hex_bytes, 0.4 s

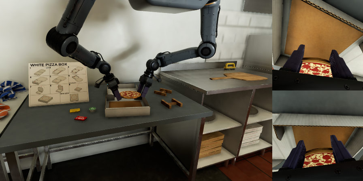R 42 375 1070, -34 93 -14, 39 0 -92, 60. L -111 375 1005, 35 93 14, -38 0 92, 60. Base. Camera 461, 1 31 95, 100 -2 0

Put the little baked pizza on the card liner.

6ED8F49188008008005DF9937098088008008005C9800800800
